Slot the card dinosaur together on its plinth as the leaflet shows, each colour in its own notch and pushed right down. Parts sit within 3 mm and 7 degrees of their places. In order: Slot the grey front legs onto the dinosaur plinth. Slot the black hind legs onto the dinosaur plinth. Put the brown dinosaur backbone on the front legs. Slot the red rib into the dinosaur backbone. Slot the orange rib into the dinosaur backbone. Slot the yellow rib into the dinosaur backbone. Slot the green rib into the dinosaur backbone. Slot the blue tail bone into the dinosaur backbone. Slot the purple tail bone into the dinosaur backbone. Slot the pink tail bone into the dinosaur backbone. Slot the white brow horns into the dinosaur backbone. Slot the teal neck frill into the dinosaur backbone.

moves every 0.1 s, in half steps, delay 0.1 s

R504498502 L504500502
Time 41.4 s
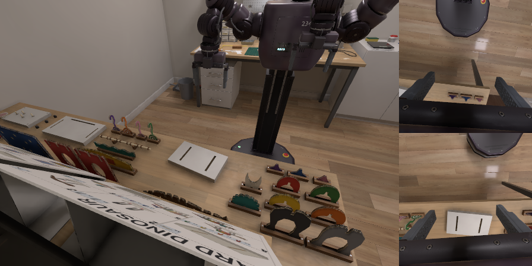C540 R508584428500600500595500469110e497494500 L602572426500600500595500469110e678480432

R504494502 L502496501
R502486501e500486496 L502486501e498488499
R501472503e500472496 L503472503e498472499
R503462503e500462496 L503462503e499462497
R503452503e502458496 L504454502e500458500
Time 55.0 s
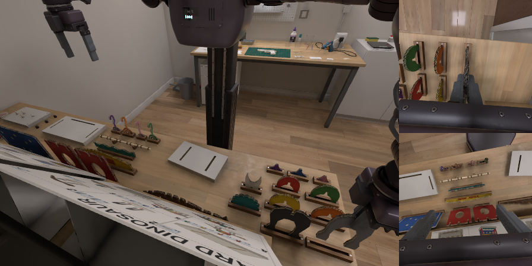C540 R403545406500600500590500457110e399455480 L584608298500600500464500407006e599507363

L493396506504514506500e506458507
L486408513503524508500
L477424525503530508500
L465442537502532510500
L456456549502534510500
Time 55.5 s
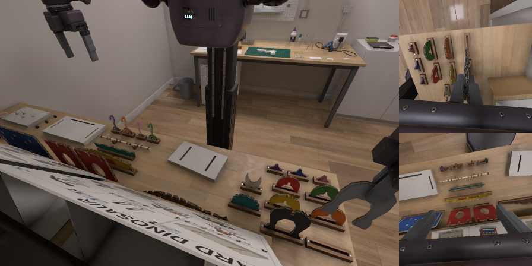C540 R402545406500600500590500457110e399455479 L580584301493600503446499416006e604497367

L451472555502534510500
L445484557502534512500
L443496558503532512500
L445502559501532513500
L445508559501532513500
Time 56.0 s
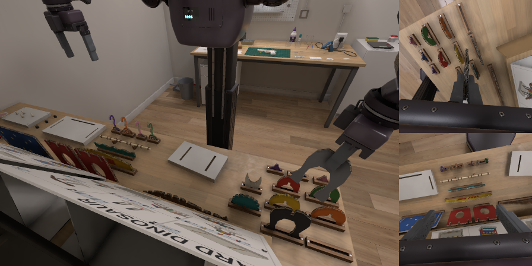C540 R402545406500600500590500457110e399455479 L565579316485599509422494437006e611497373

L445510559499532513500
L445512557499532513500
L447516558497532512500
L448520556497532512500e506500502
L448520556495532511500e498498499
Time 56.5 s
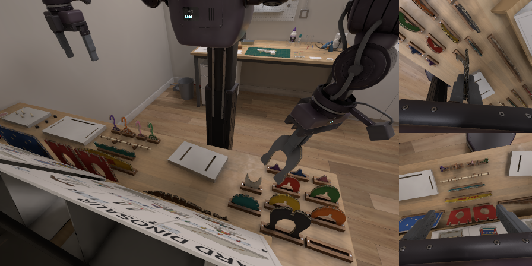C540 R402545406500600500590500457110e399455479 L550583332478597513408483464006e614500376

L449522554493532510500
L451526555493532510500
L451526555494532508500
L451528553493532506500
L452530551491532505500
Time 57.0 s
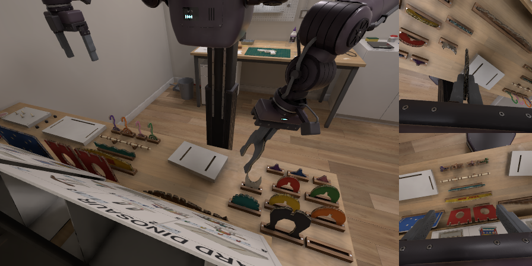C540 R402545406500600500590500457110e399455479 L536590346474595515403474496006e613500376

L454532552491530507500
L454532552491530507500
L454534552491532505500e466500468
L456536549491532505500
L456540547491530507500
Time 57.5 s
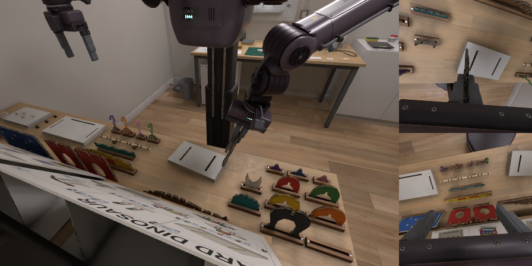C540 R402545406500600500590500457110e399455479 L523600360474595515408471527006e607502369

L458544548491526505500
L462544543492522503500
L473540532495514502500
L485534520499506502500
L495520511499502502500
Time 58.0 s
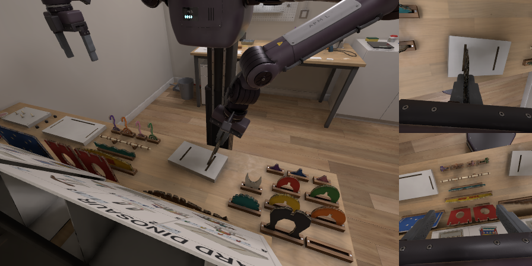C540 R402545406500600500590500457110e399455479 L513612371474595515417470546006e596506361

hold
L502498501
hold
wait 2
L502500501
L503500499
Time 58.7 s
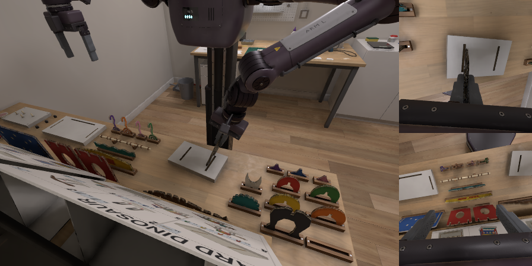C540 R402545406501600500590500457110e399455479 L513614371473595515417470547006e595508361

hold
hold
hold
L499492497
L498486495
L498496495
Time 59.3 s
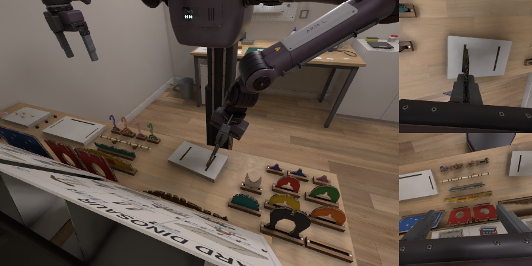C540 R402545406500600500590500457110e399455479 L513613370473595515417470547006e595507361

L498508495
L499508497
hold
hold
hold
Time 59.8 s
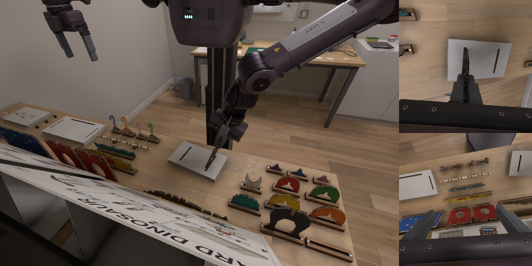C540 R402545406500600500590500457110e399455479 L512614369473595515417470547006e594508360

hold
L502510501
L502518501
L501512503
L501504503
Le495492496
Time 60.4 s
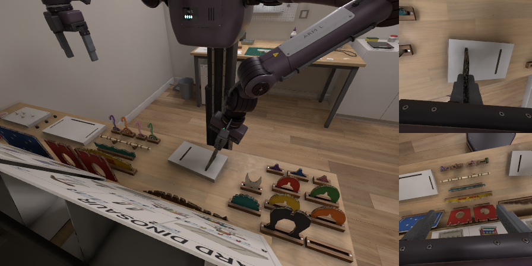C540 R402545406500600500590500457110e399455479 L512616369473595515417470547006e593509360

hold
hold
hold
L500502500500502500500
L500504500
L502504501502500501500
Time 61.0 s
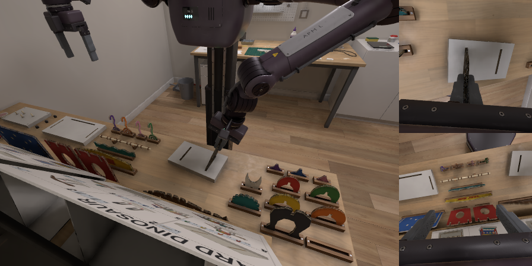C540 R402545406500600500590500457110e399454479 L512617369473595515417470547006e593508360

L504504500
L506502500
L506502500
L506502500499500497500
L504502500496500494500
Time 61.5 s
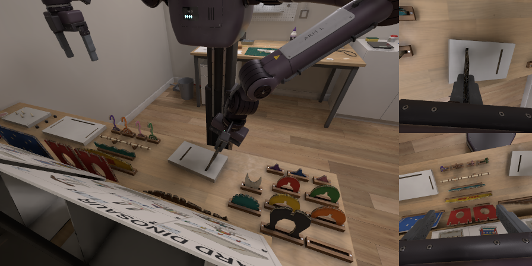C540 R402545406500600500590500457110e399454479 L513618368473595516418468547006e593508360

L501502503495500491500
L498502504494500489500
L498502506494500489500
L498502506494502489500
L498502506494502489500
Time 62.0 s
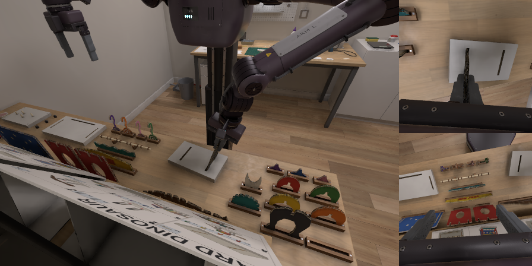C540 R402545406501600500590500457110e399454479 L512617369478597513416475548006e589508358

L498502506494500489500
L498504506494500489500
L498504506494500489500
L504502500501500503500
L508502497502500505500
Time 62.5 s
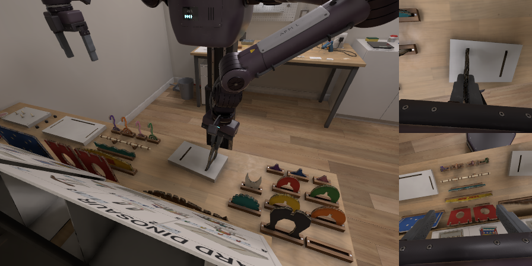C540 R402545406500600500590500457110e399454479 L510617370487599508414485549006e581508355

hold
hold
hold
hold
L504502500499502497500
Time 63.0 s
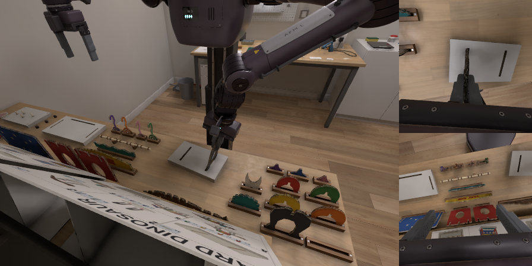C540 R402545406500600500590500457110e399454479 L510617370484598509414481548006e584508356

L508502497
L510500498497502497500
hold
L502502501496500494500
L497502503496500494500
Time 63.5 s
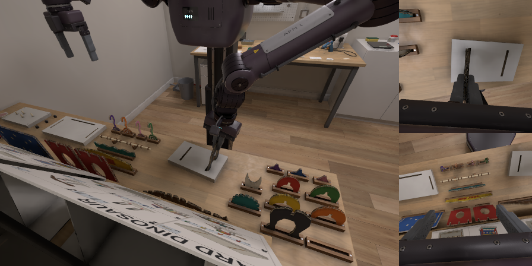C540 R402545406500600500590500457110e399454479 L511617370485599509415483550006e583508356

L496504505495500491500
L494504504495500491500
L496504505495500491500
L495506507495500491500
L493506506495500491500
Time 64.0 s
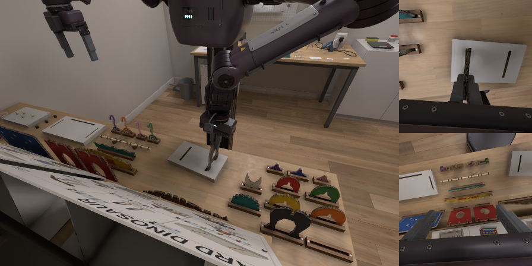C540 R402545406500600500590500457110e399454479 L509617371492600505414491550006e576508353

L504500500501500503500
hold
hold
hold
hold
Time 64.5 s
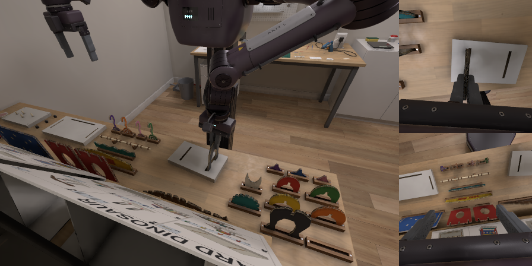C540 R402545406500600500590500457110e399454479 L509617371493600504414491550006e576508353

hold
L501494503
L502492501
L502492501
L502496501
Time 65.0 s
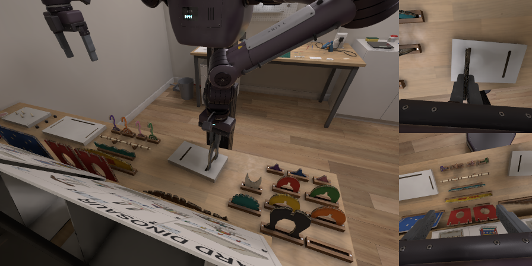C540 R402545406501600500590500457110e399454479 L509616371493600504414492550006e576508353

hold
hold
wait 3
L503500503
hold
hold
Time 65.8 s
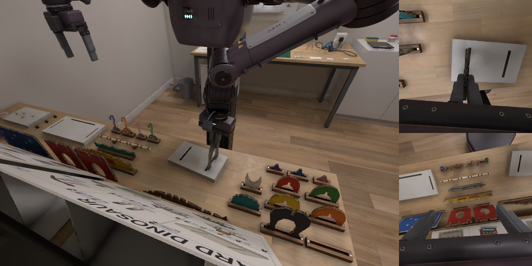C540 R402545406501600500590500457110e399454479 L509615371493600504414492550006e576507353

hold
L507502499506500511500
L513504495512500523500
L516502492515500526500
L516502494513500525500
L510502498508500516500
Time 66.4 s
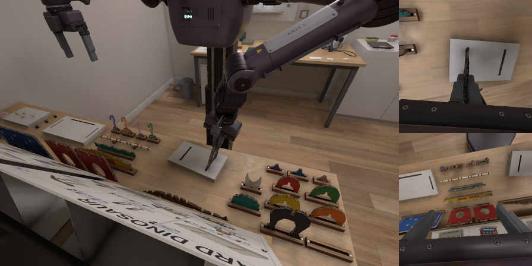C540 R402545406501600500590499457110e399454479 L511616370481597512416477548006e588508357

L503500499
hold
hold
L501498503
hold
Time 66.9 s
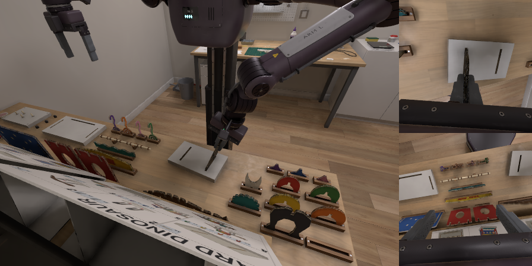C540 R402545406501600500590500457110e399454479 L512616369474595515417469548006e593509360

hold
L503498503
hold
hold
hold
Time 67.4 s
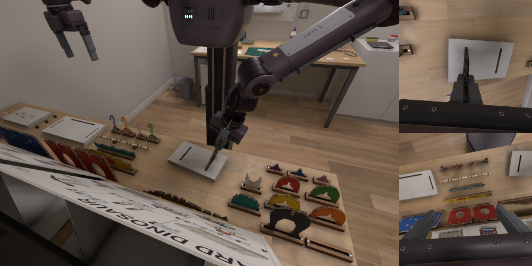C540 R402545406500600500590500457110e399454479 L512616369474595515417469548006e593509360

L502500501
L499504502
L501506503
L504506500
L505504498
L504502500
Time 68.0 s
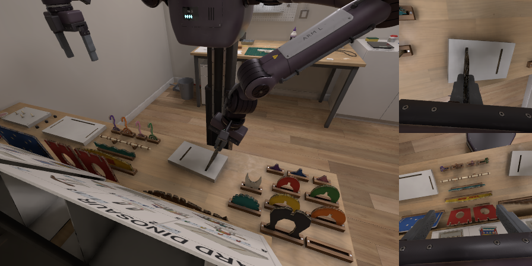C540 R402545406500600500590500457110e399454479 L512617369474595515417470547006e593509360

L506504500
L506504500497500497500
L504502502496500494500
L499502502493500491500
L498502504492500488500
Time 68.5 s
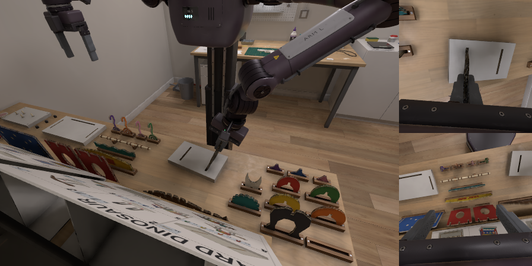C540 R402545406501600500590500457110e399454479 L513617369474595515417470547006e593509360

L497502503492500488500
L498504504494500489500
L498504504494500489500
L498504504494500489500
L496506505494500489500
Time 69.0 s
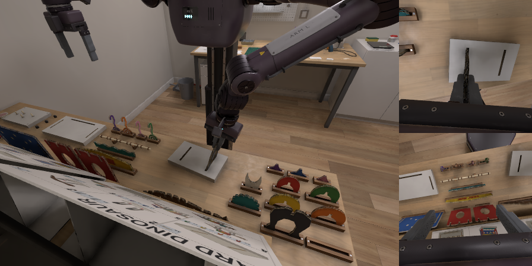C540 R402545406501600500590500457110e399454479 L511617370482598511415479548006e586509357

L496506505494502489500
L504500500501500503500
hold
hold
hold
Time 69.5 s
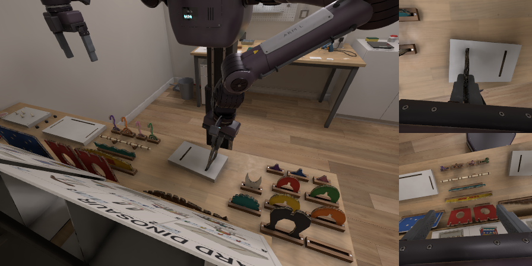C540 R402545406501600500590499457110e399454479 L510617370484598509414481548006e585509356

hold
hold
hold
L504496500
L507494499500502500500
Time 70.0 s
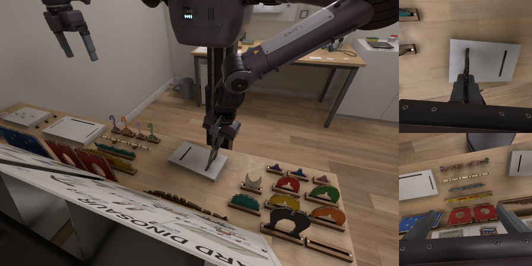C540 R402545406501600500590500457110e399454479 L510617370484598509414482548006e584509356

L504496500498502499500
L499500502497500497500
L496500505498500495500
L493500506497500492500
L493500506495500491500
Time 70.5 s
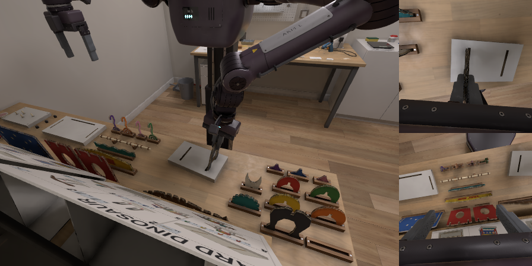C540 R402545406500600500590500457110e399454479 L510616370487599508414484549006e583509355

L493500506495500491500
L493500506495500491500
L493500506494500493500
L493502506496500494500
L493504506496500494500
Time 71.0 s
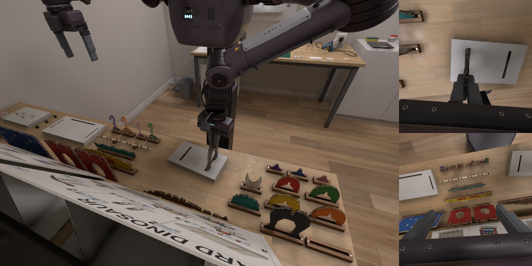C540 R402545406500600500590500457110e399454479 L508617371495600503413494550006e573509353

L495506507497500497500
L495508507497500497500
L502500501500500500500
hold
hold
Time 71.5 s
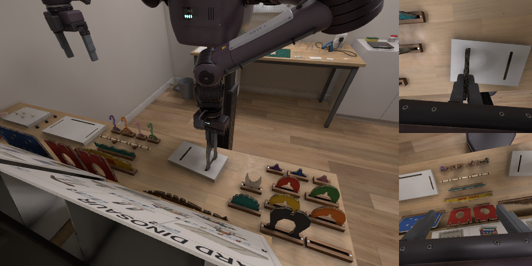C540 R402545406501600500590500457110e399454479 L507616372500600500413500550006e567509352

hold
hold
hold
L502494501
L502492501
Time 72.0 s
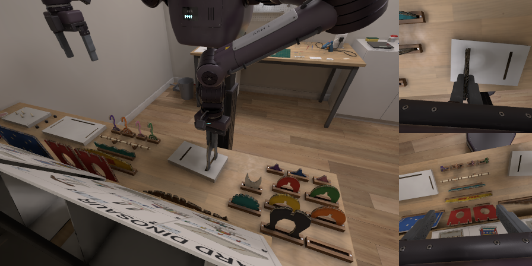C540 R402545406501600500590500457110e399454479 L507616372499600501413499550006e569509352

L502492501
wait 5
L502500501
hold
L502500501
hold
hold
L507500499504500510500
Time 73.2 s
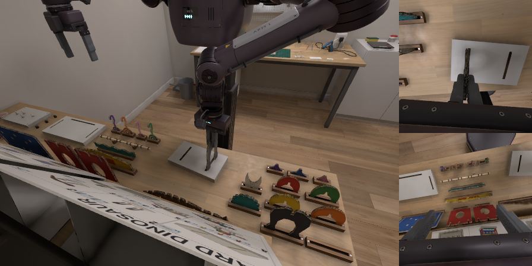C540 R402545406501600500590500457110e399454479 L507615372499600501413499550006e569509352

L513502495511500520500
L518502493514500523500
L520502493511500524500
L518502494511500524500
L514500493512500523500
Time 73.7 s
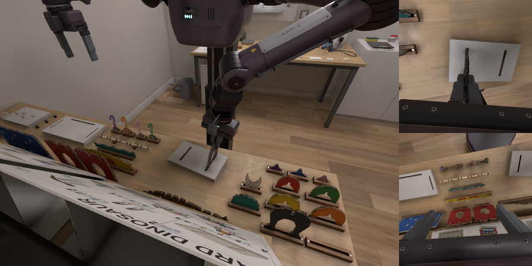C540 R402545406501600500590500457110e399454480 L510616370483598510415481549006e585509357

L509500495507500514500
hold
hold
hold
L501498503
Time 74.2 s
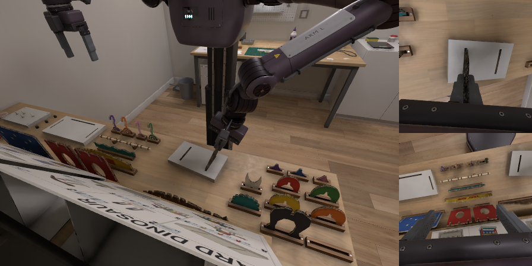C540 R402545406500600500590500457110e399454479 L512616369473595515418469547006e594510361

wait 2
L501498503
hold
L501500503
L501500503
hold
L501500503
L501504503
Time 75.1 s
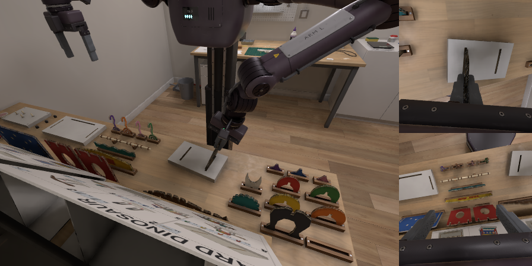C540 R402545406500600500590500457110e399454479 L512616369473595515418469547006e594510361

L502506501
L504506500
L504504500
L506502500
L507502499499500497500
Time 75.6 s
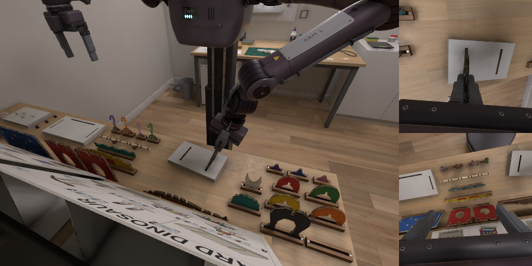C540 R402545406500600500590500457110e399454479 L512618369473595515418469547006e594511361

hold
L504500502497500492500
L501500503494500489500
L500500504495500487500
L498500504495500487500
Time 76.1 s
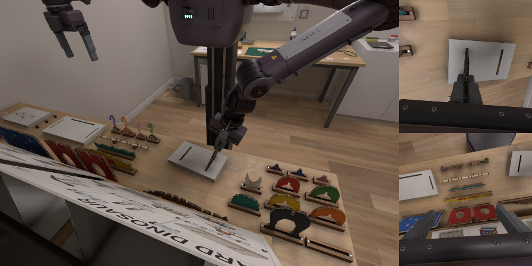C540 R402545406501600500590500457110e399454479 L512618369475596514417471547006e592510360

L500500504494500489500
L500500504492500488500
L498500504492500488500
L498502504495500487500
L498502504494500489500
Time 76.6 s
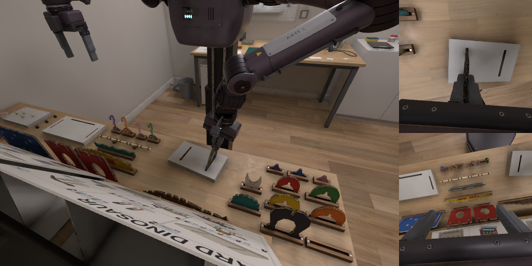C540 R402545406500600500590500457110e399454479 L510617370483598509415481548006e585511357

L498502504494500489500e461494486
L498502504494500489500
L498500504494500489500
L498500504494500489500
L498502504494500489500
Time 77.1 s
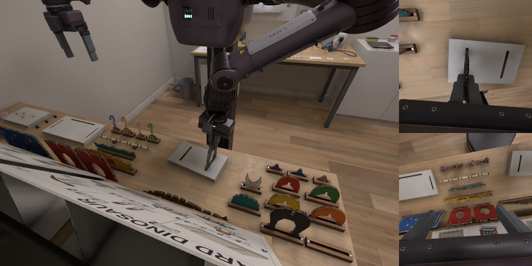C540 R402545406501600500590500457110e399454479 L508618372491600505413490549006e576510354

L498504504493500491500
L498506504495500491500
L498506504495500491500
L501506503
L504508502
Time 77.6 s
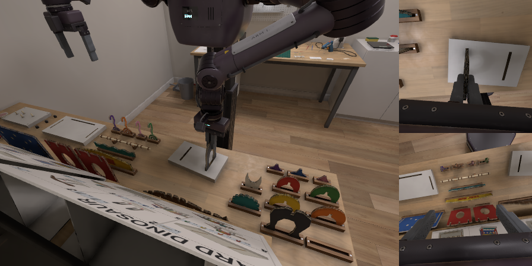C540 R402545406501600500590500457110e399454479 L506619373499600501413499549006e567511352

L504508500
hold
L504502500
hold
hold
L502500501500500500500
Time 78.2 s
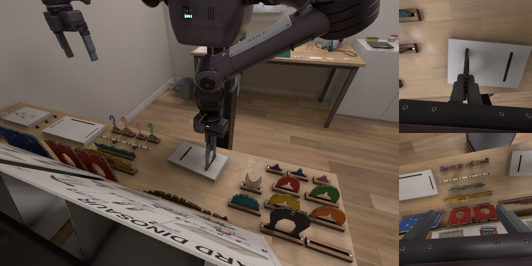C540 R402545406501600500590499457110e399454479 L506620373499600501413499549006e566512352

hold
hold
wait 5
L502498501500500500510
L502498501500500500506
hold
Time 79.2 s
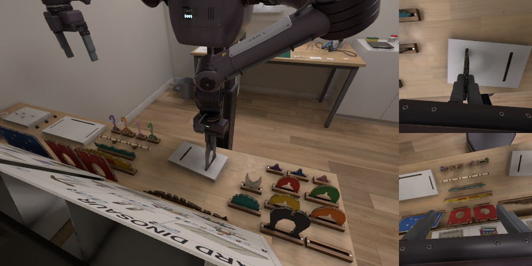C540 R402545406501600500590500457110e399454479 L506620373499600501413499549006e566512352

hold
hold
hold
L502496501500500500508
L504474502498500499500
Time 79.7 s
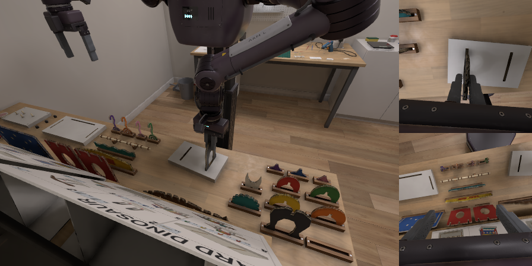C540 R402545406501600500590500457110e399454479 L506620373499600501413499549012e566512352

L504446502
L504418502
L507406494500498500516
L524436473501486498500
L540474452501474498500
